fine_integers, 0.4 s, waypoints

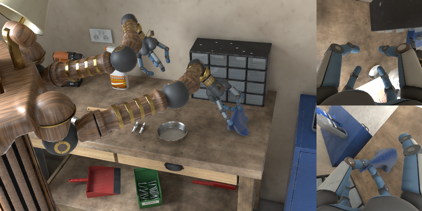R 929 -110 1017, 47 -54 -70, -46 53 -71, 2, tips 0 -15 178, 116 0 177, 0 7 173, -116 0 177. L 709 274 1140, 38 -25 -89, 92 -2 40, 84, tips 0 52 179, 52 0 179, 0 -52 179, -52 0 179. Camera 7 -1371 2151, 31 76 -58, 90 -43 -9
92913,-11034,101664,-9326,25053,-10424,209,0,-1503,17783,11562,-9,17689,-26,666,17255,-11573,3,17652,70933,27445,113952,19563,18269,1485,8421,0,5179,17921,5172,-33,17882,29,-5202,17938,-5200,-1,17894

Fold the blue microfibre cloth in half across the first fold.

90218,-8032,98129,-9348,25065,-10422,0,0,700,16292,11504,-9,17661,47,-1601,15597,-11560,3,17650,70944,27402,113986,19562,18264,1484,8427,0,5162,17918,5182,-33,17876,28,-5212,17932,-5196,-1,17890
